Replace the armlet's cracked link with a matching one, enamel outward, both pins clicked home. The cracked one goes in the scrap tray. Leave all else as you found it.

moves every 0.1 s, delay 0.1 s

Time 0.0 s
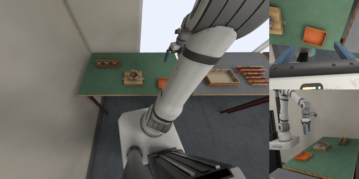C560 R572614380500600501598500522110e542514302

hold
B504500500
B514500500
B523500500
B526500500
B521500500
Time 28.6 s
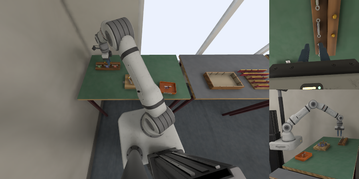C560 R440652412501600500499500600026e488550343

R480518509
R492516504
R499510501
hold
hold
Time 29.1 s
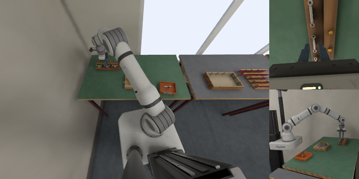C560 R432659415500600500499500600026e482561347

hold
R500506500
R500513500
R500517500500501500500
R500515500
R500508500
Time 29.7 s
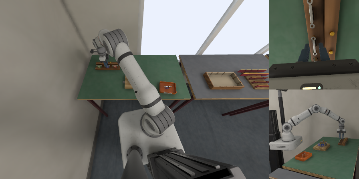C560 R432663415500600500499500600026e481563348

R500503500
hold
R500500499500500500474
hold
hold
hold
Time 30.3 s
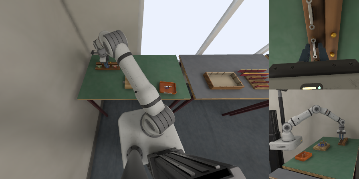C560 R432666415500600500500500600018e481564348

hold
hold
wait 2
R500489500
R501477500
R504464497
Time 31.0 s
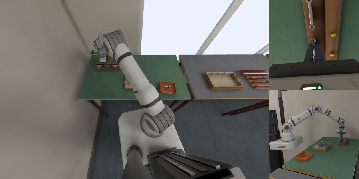C560 R432665415500600500500500600005e481563348

R510460492
R521466483
R532477475
R540489469
R543495467
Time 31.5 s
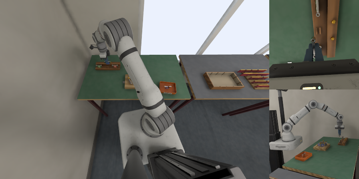C560 R440649409500600501500499600005e488548341

R545499466
R545499465
R545499465499499500500
R544499465
R544499466
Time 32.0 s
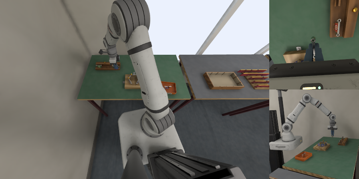C560 R463648392500600500499500600005e501531329

R544499466
R544499466
R544499466
R543499466
R541500468
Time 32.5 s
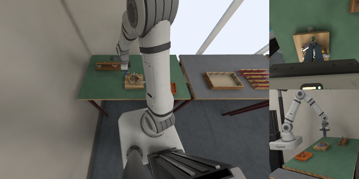C560 R485648375499600500499500600005e513521317

R533505473
R524511481
R513515490
R505514496
R501509499
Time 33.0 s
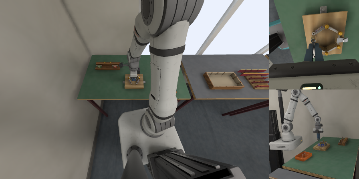C560 R501651363500600500499500600005e520518312

hold
hold
hold
hold
R500504501
R500509501
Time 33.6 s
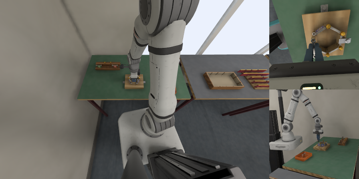C560 R501654363500600500499500600005e519518314

R500514501
R500515500
R500514499
R500512500
R500510500
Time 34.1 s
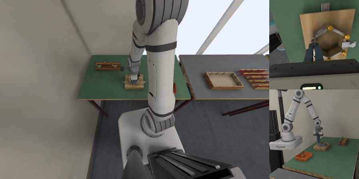C560 R501661363500600500499500600005e517521319

R500509500
hold
R500502500
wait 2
R500500500501501500521
hold
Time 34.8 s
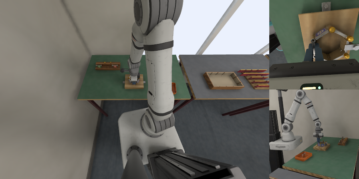C560 R501664363500600500499500600005e516523322

R500500500500500500500
hold
hold
hold
hold
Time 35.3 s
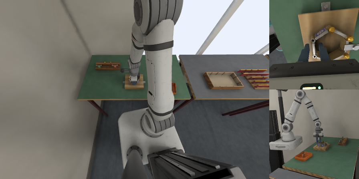C560 R501664363500600500499500600026e516523322

hold
R500495500
R500489499
R500480500
R499473500
R495468506
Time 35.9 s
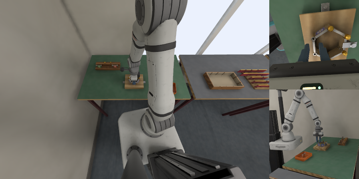C560 R501660363500600500499500600026e517521319

R490469511
R480480522
R471492532
R464501539
R462503541
